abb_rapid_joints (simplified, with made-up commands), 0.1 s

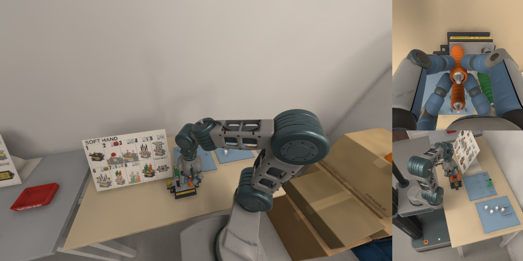R joints 35 -92 -10 129 0 61 9, 337 121 178, 0 0 -100, 67 74 0, 21, tips 0 -18 157, 20 0 157, 0 22 158, -21 0 157. Torso joints 588. Base. Camera 22 149 748, 74 -13 -67, -17 -99 0
MoveAbsJ [35.2,-91.8,-10.1,128.6,-0.4,61.3,9.2], v10, fine, tool0;
g_MoveTo 21.4;
Set_thumb [0.0,-17.9,157.4];
Set_index [19.7,0.0,157.4];
Set_middle [0.0,22.5,157.6];
Set_ring [-20.9,0.0,156.7];
Set_torso [588.4];
Set_base [0.0,0.0,0.0];

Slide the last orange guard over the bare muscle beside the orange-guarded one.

MoveAbsJ [35.1,-91.8,-10.4,128.1,-0.3,62.2,9.2], v20, fine, tool0;
g_MoveTo 33.6;
Set_thumb [0.0,-29.4,156.8];
Set_index [30.1,0.0,156.8];
Set_middle [0.0,32.5,157.1];
Set_ring [-31.9,0.0,156.6];
